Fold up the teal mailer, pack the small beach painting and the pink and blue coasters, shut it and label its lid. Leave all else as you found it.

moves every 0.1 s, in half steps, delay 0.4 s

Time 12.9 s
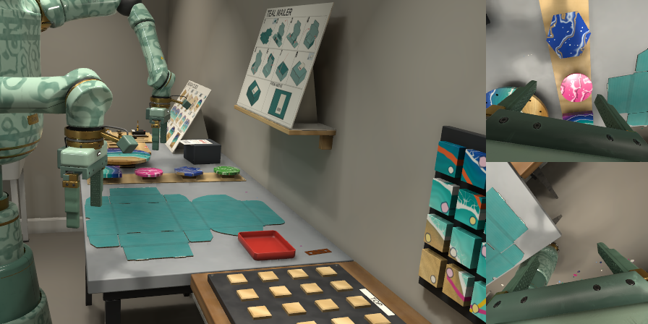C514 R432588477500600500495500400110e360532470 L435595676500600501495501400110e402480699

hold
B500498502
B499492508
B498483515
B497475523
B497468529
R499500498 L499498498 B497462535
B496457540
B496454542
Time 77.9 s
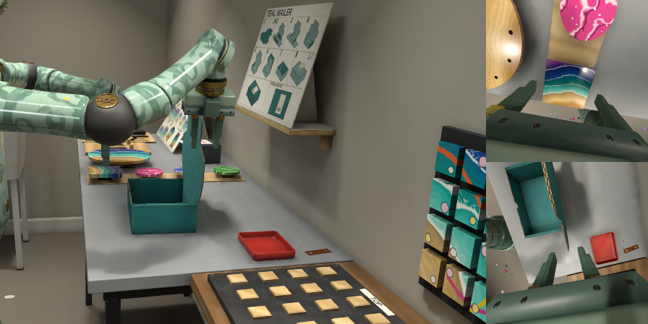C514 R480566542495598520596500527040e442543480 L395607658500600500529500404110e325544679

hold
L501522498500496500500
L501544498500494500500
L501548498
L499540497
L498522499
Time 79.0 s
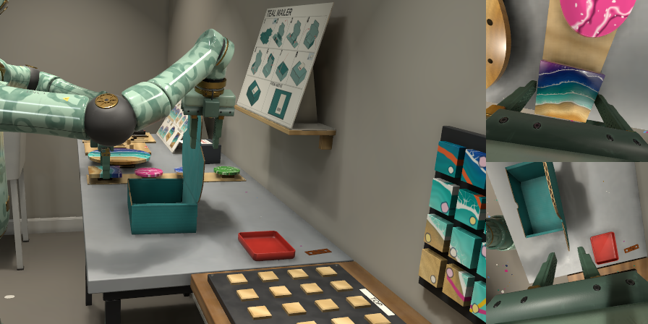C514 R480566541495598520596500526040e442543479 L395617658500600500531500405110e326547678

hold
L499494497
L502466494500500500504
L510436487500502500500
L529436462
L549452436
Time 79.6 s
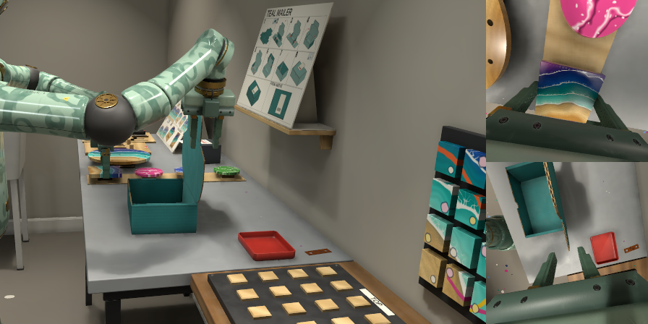C514 R480566541495598520596500526040e442543479 L395617658500600500531500405099e326547678

L563462423
L567464418500502500500
L567468413500504500500
L565474413
L565484408
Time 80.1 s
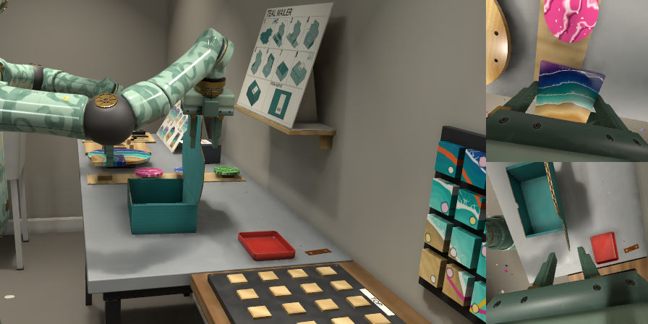C514 R480566541495598520596500526040e442543479 L403604648500600500530500405099e339546677

L564492406498502499500
L562496405
L562496405499502497500
L562498405
L563498403501502498500
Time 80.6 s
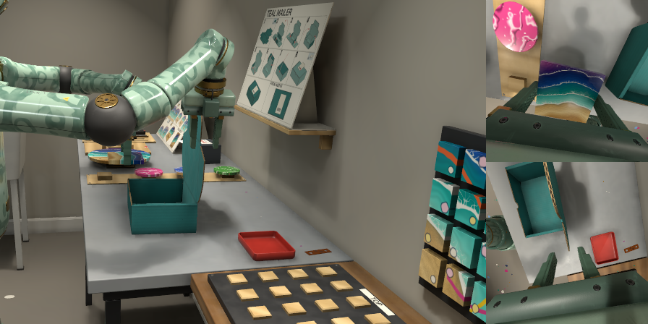C514 R480566541495598520596500526040e442543479 L419598627499600500529501404099e362545670

L562498405
L562500405499504497500
L561502407
L556508415
L539530443
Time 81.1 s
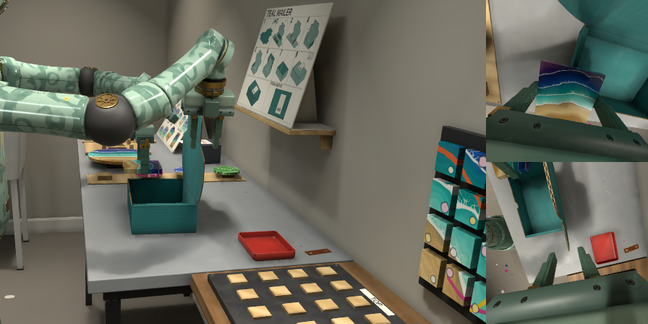C514 R480566541495598520596500526040e442543479 L436597601499600500527501404099e385543652

L521556470
L508582491
L501596498e491568490
L499584502
L499558502
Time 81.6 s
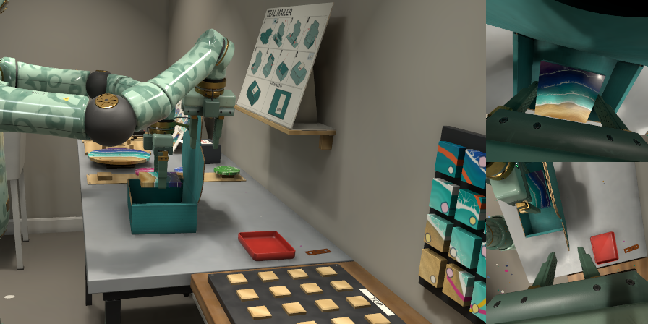C514 R480566541494598520596500526040e442543479 L451600578499600501526501403099e399545628

R498498499 L498528504
hold
hold
hold
L497502501500500500511
